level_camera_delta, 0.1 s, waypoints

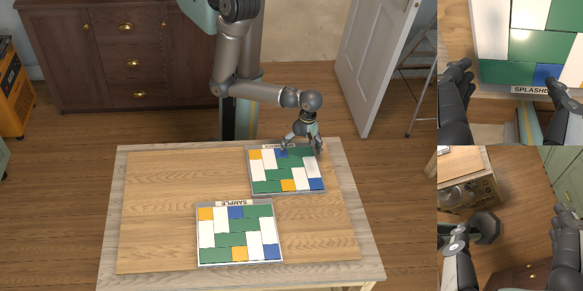R -469 731 1584, -9 80 -60, -99 1 17, 126, tips 0 -75 145, 23 74 147, 0 74 147, -23 74 147. L 310 1162 1024, 0 100 -1, -100 0 -6, 115, tips 0 67 145, 23 -66 147, 0 -66 147, -23 -66 147. Base. Camera 2063, 0 75 66, 100 0 0

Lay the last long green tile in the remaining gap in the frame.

R500500500 L502481482493504489511t500508500i500491500m500492500r500492500 B500500500
